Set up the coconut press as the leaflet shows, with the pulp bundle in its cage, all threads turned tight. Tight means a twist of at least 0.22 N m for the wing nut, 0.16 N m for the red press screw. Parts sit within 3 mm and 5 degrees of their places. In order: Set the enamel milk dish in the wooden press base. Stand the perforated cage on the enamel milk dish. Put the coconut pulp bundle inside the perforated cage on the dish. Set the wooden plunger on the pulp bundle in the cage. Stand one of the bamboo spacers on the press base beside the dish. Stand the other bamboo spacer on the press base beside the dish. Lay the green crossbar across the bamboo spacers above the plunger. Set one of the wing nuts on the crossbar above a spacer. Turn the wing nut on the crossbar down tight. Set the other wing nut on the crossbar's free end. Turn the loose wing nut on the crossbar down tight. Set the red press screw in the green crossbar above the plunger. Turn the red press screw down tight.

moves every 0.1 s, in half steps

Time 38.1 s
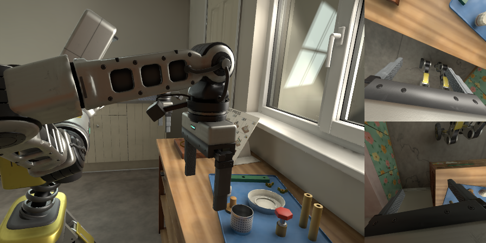C514 R512552343500600500465500594110e446511316 L481572511500600500536500407110e418529545

hold
R500494500 L500494500
R500480500e500482500 L500480500e500482500
R500464500e500464500 L500464500e500464500
R500454500e500454500 L500454500e500454500
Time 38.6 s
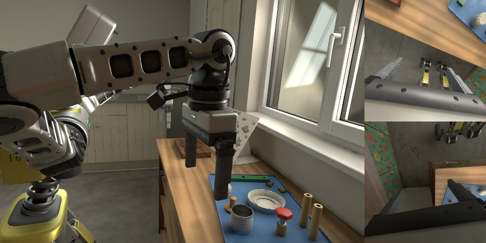C514 R512546343500600500465500594110e446507316 L481566511500600500536500407110e418525545

R500452500e501454502 L500452500e500454500
R500454500e500456500 L500454500e500456500
R500466500e500460497 L500466500e498460501
hold
hold
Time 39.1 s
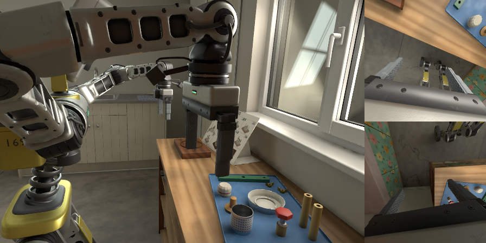C514 R512538343500600500465500594110e447497316 L481558511500600500536500407110e418514545

L500502500
hold
hold
hold
B500500504
B500500512
